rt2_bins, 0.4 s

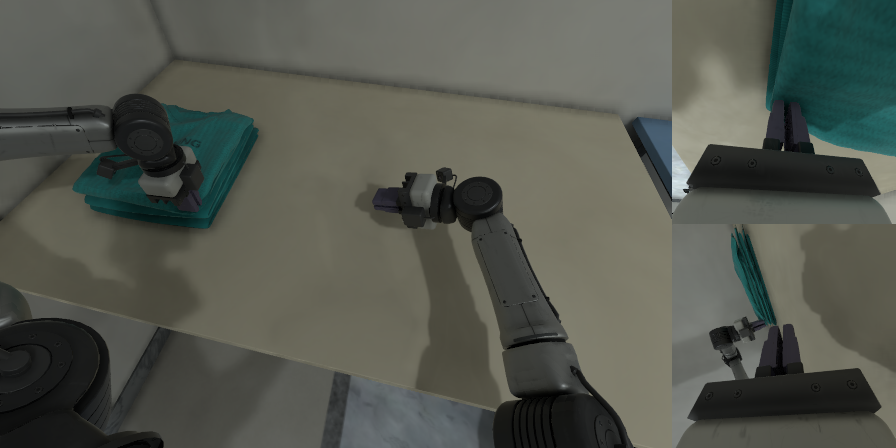R 530 287 60, -37 85 -38, 15 -34 -93, 4. L 242 529 61, 0 0 -100, 76 65 0, 6. Base. Head 49 54. Camera 208 55 518, 38 44 -81, 75 -66 0

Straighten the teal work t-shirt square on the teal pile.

0 128 128 128 128 128 128 236 131 125 127 128 128 128 234 128 128 128 128 128
